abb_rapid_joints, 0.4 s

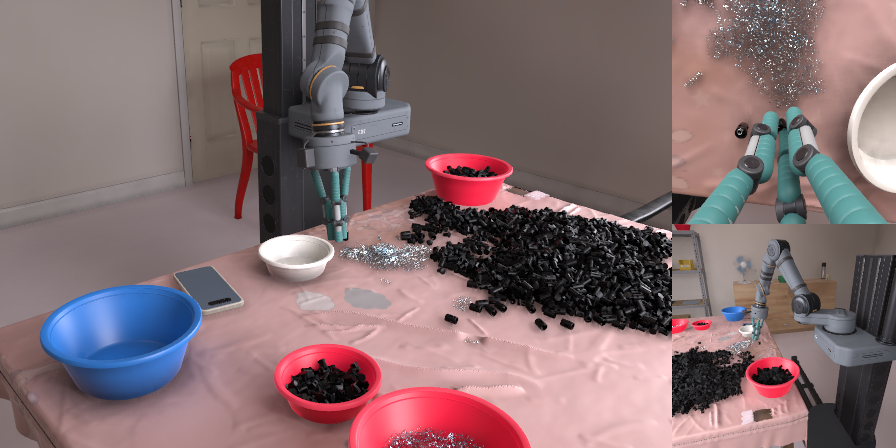R joints 25 33 30 124 20 23 36, 421 -340 749, 19 -4 -98, 82 -55 18, 11. Torso joints 626. Base. Camera 1308 -1152 1259, -69 62 -38, 67 74 2
MoveAbsJ [25.4,32.9,30.2,124.2,19.8,22.7,35.8], vmax, fine, tool0;
g_MoveTo 11.1;
Set_torso [626.1];
Set_base [0.0,0.0,0.0];

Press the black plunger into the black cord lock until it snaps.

MoveAbsJ [29.6,37.4,31.0,125.3,41.4,30.8,-3.2], vmax, fine, tool0;
g_MoveTo 7.7;
